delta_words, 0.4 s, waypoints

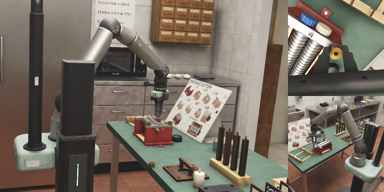R 104 444 1910, 0 100 0, 51 0 86, 23. Camera 1407, 1 18 98, 100 -7 0

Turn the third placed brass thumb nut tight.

R right 1 near 1 cw 53 close 23
